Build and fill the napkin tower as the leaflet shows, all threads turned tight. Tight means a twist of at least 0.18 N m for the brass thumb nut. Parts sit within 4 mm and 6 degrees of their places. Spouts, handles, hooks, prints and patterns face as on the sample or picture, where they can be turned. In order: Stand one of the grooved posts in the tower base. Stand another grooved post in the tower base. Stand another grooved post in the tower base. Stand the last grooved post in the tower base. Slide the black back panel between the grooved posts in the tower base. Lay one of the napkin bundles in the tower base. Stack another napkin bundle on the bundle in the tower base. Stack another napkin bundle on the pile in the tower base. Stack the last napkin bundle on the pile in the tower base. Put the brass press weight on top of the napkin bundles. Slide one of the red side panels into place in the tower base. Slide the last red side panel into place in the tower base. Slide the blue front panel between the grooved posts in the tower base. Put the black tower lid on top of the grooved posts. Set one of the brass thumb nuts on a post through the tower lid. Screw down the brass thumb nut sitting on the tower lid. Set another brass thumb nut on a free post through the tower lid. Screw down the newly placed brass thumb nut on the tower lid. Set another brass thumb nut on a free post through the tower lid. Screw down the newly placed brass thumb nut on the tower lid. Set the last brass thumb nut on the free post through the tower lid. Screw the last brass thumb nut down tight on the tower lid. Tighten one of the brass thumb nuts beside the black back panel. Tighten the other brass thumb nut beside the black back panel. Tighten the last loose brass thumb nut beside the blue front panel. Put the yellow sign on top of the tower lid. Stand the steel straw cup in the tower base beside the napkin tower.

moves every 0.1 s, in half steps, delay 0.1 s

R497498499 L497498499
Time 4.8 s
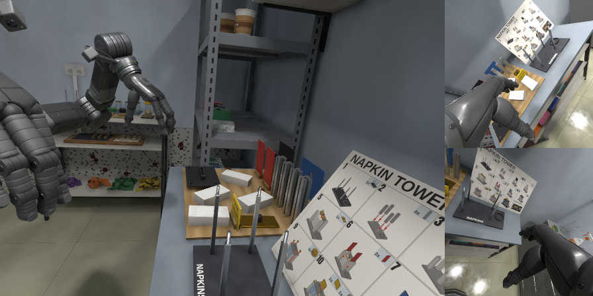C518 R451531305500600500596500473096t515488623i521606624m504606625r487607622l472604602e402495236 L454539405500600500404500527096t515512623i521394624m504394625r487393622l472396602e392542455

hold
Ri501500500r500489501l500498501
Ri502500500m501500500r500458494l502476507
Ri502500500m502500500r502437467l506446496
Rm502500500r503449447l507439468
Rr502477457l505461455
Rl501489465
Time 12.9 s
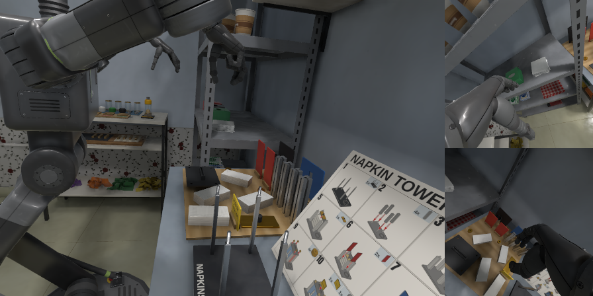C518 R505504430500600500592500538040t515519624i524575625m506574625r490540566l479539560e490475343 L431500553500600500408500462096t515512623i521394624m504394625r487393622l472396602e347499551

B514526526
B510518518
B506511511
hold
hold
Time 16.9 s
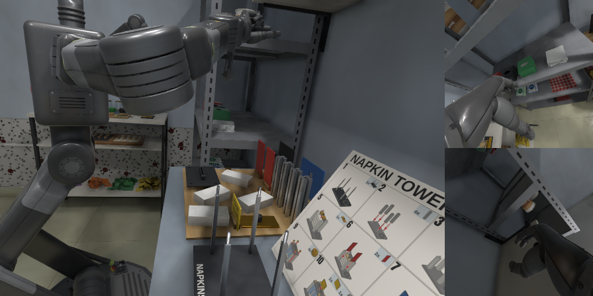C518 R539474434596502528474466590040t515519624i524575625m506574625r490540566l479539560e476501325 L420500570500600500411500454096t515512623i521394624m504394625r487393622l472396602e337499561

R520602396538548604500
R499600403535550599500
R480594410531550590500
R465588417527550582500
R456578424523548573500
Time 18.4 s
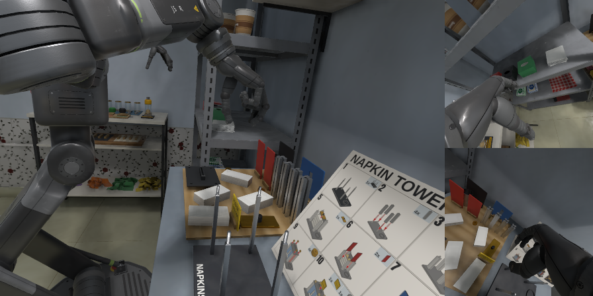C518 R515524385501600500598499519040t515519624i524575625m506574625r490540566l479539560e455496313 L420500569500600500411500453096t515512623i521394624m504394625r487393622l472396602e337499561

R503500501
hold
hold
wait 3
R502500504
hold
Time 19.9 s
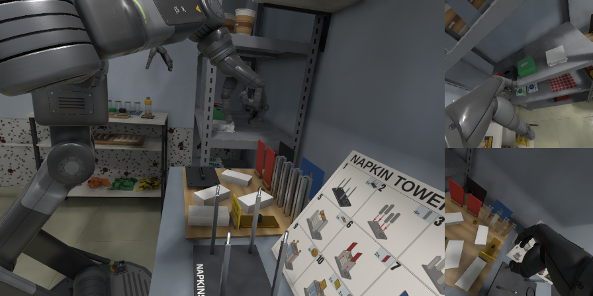C518 R517523386500600500598500518036t515522624i524573625m506574625r490540566l479539559e458496314 L420500569500600500411500453096t515512623i521394624m504394625r487393622l472396602e337499561

R574534515r500500501l500500501
R588552516l501500500
R593556516
R593556516500500500500
R593556516
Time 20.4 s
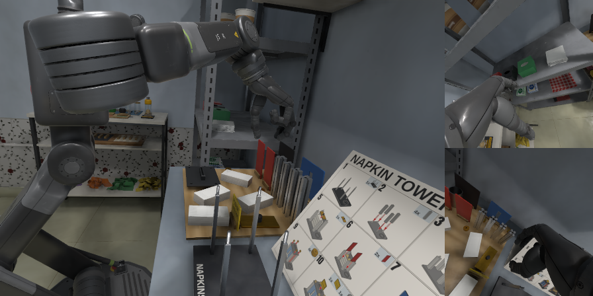C518 R538535390499600500598501518038t515520624i524573625m506574625r490540566l479539560e471502321 L420500570500600500411500453096t515512623i521394624m504394625r487393622l472396602e337499561

R593556516
R593556516
R588554516
R581550515e543522546
R556546510
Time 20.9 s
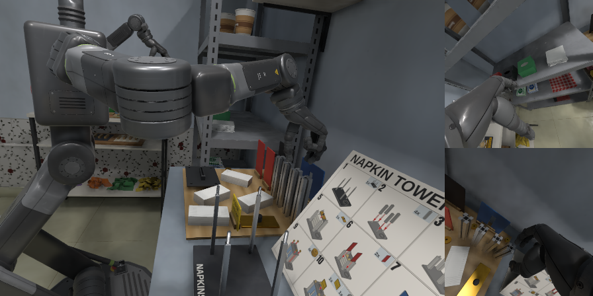C518 R560549394499600500598501518038t515520624i524573625m506574625r490540566l479539560e483510332 L420500570500600500411500453096t515512623i521394624m504394625r487393622l472396602e337499561

R527540505
R506526499
hold
hold
R500498500
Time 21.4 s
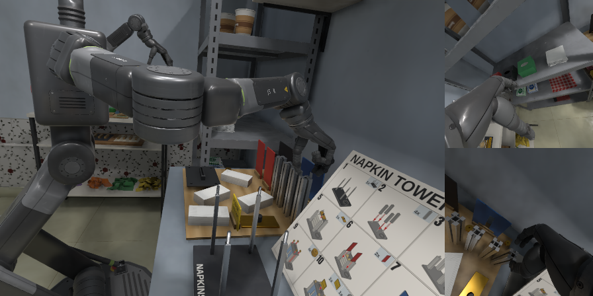C518 R564555395500600500598500518038t515520624i524573625m506574625r490540566l479539560e484512334 L420500570500600500411500454096t515512623i521394624m504394625r487393622l472396602e337499561

hold
R500504500
R499514498
R498524496500502500500
R498530496
R499530498t500504500i500495500m500496500
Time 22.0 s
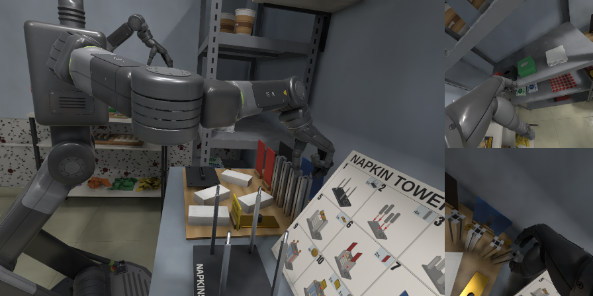C518 R564558395500600500598500518038t515520624i524573625m506574625r490540566l479539560e484512334 L420500570500600500411500453096t515512623i521394624m504394625r487393622l472396602e337499561

R500524500
R500514500t500504500i500495500m500496500
Rt500503500i500495500m500496500
R500500500t500503500i500495500m500496500
Rt500503500i500495500m500496500
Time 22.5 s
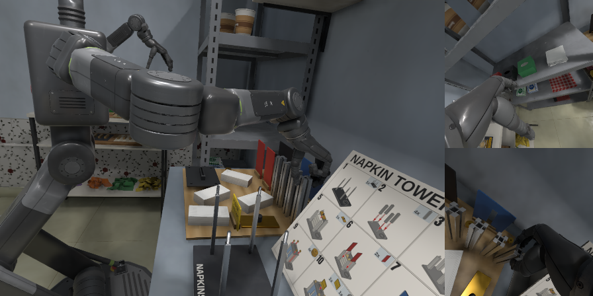C518 R564563394500600500598500517028t515525624i524567625m506569625r490540566l479539560e484514334 L420500570500600500411500453096t515512623i521394624m504394625r487393622l472396602e337499561

Rt500504500i500494500m500496500
Rt500499500i500499500m500496500
Rt500501500i500498499m501500500
Rt501508498i499496498m500498499r500500498l500500499
Rt501514497i499494498m500496498r500500497l500500497
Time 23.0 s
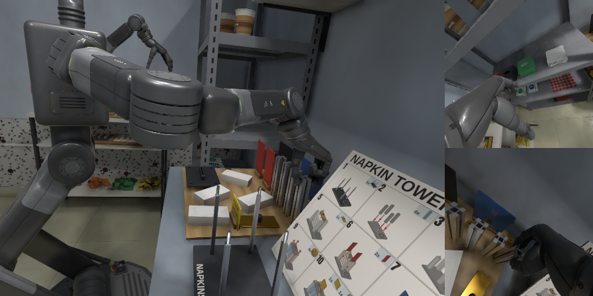C518 R564563394500600500598500517024t515525625i524563625m506565625r490540566l479539560e484514334 L420500570500600500411500454096t515512623i521394624m504394625r487393622l472396602e337499561

Rt501516496i499493498m499494498r500500497l501500497
Rt501514496i499492498r500500497
Rm500494498r500500497l501501497
R497498499r500500497
Rr500500497l500500498
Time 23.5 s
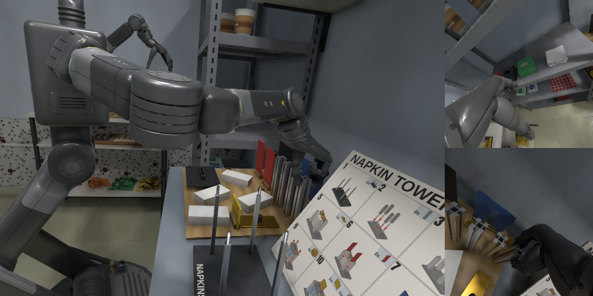C518 R563563394500600500598500517021t515528624i524563625m506564625r490540561l479540555e484513334 L420500570500600500411500454096t515512623i521394624m504394625r487393622l472396602e337499561

Rr500500497l500500498
hold
hold
R500482500t502514497r500501498l500501498
R500464500
R496446497
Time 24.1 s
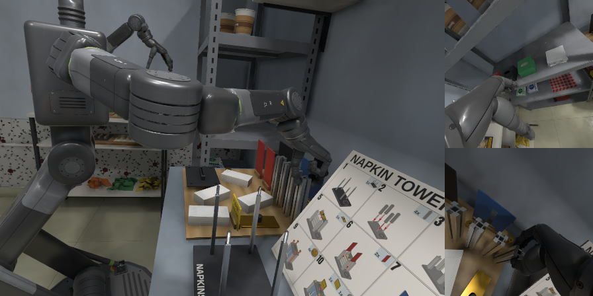C518 R563561394500600500598500517021t515528624i524563625m506564625r490540558l479540552e483513334 L420500570500600500411500453096t515512623i521394624m504394625r487393622l472396602e337499561

R488436490r499501499l500501499
R470430475
R455426458500502500500
R443424448r500502499
R441424449501502502500
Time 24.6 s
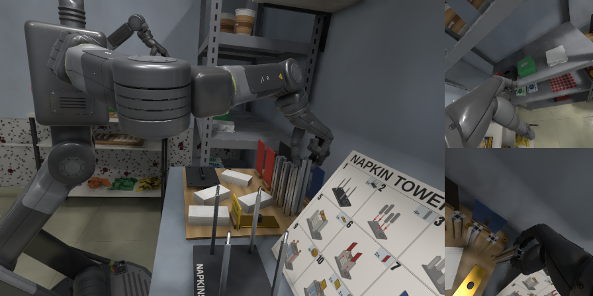C518 R556545388500600500599500517021t515528624i524563626m506564625r490541556l478542551e477506326 L421500570500600500411500454096t515512623i521394624m504394625r487393622l472396602e337499561

R441424449501502502500
R444426450
R443424448500502500500
R443424448
R444426450499502503500
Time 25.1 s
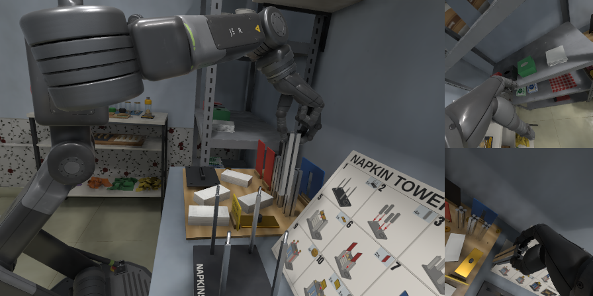C518 R541526374500600500599500515021t515528624i524563626m506564625r490543556l478542551e462497316 L420500569500600500411500454096t515512623i521394624m504394625r487393622l472396602e337499561

R445430452499502503500
R445446452e446490477
R450468453500504500500
R468500471
R488524488
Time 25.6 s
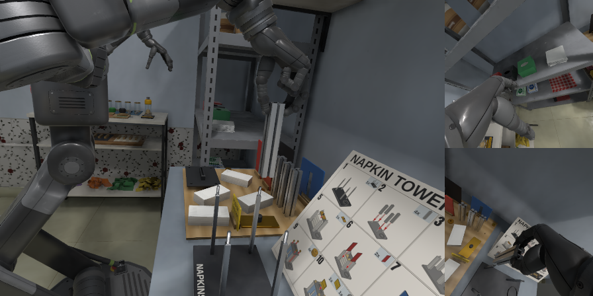C518 R527513362501600500599499512021t515528624i524563626m506564625r490543556l478542551e448494310 L420500569500600500411500454096t515512623i521394624m504394625r487393622l472396602e337499561

R500522500
hold
R503500501
hold
hold
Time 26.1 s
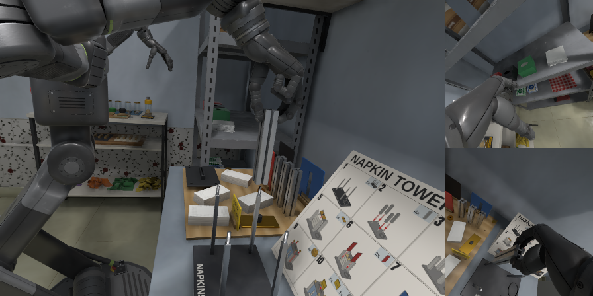C518 R527517361500600500599500512021t515528624i524563626m506564625r490543556l478542551e446493309 L420500569500600500411500453096t515512623i521394624m504394625r487393622l472396602e337499561

hold
hold
hold
hold
hold
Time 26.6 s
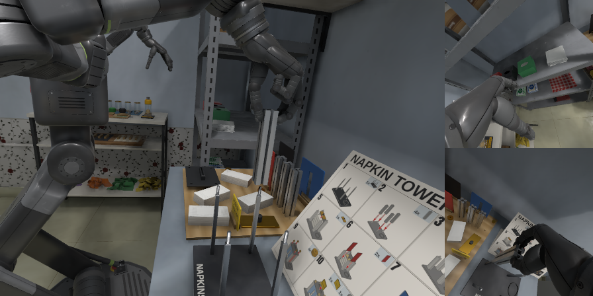C518 R526517361500600500599500512021t515528624i524563626m506564625r490543556l478542551e446493309 L420500569500600500411500454096t515512623i521394624m504394625r487393622l472396602e337499561

R504498503
R504498504
hold
hold
hold
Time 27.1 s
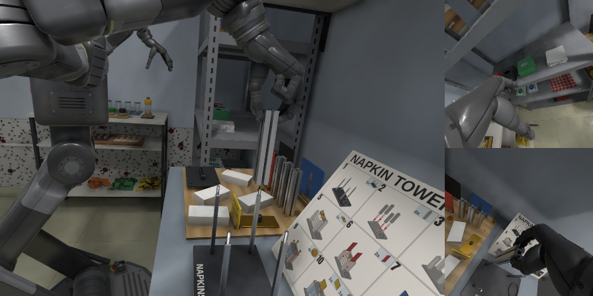C518 R527517361500600500599500512021t515528624i524563626m506564625r490543556l478542551e446494310 L420500569500600500411500453096t515512623i521394624m504394625r487393622l472396602e337499561

R504506500501504502500
R506516499502506504500
R504522500501506502500
R503524501
R501524502
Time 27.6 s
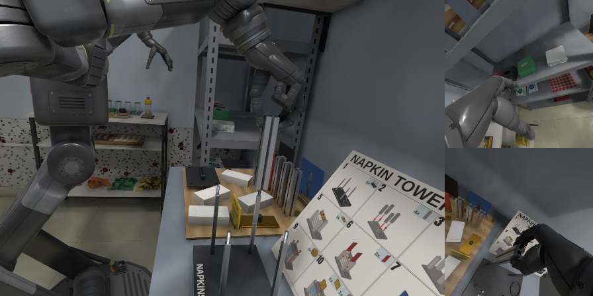C518 R527521361499600501600501509021t515528624i524563626m506564625r490543556l478542551e446493309 L420500569500600500411500454096t515512623i521394624m504394625r487393622l472396602e337499561

R501522502
R501524502
R503528501
R503542501
R503556501
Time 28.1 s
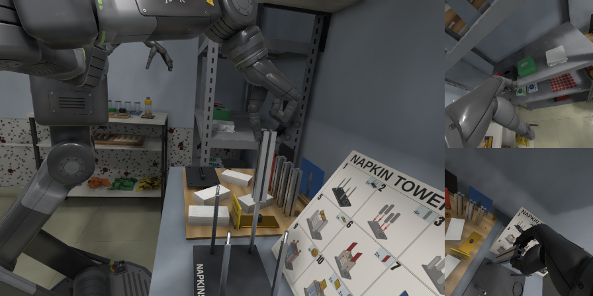C518 R527529361499600501600501509021t515528624i524563626m506564625r490543556l478542551e443492309 L420500569500600500411500453096t515512623i521394624m504394625r487393622l472396602e337499561

R501564502
R501566502
R501566502
R501566502
R501566502
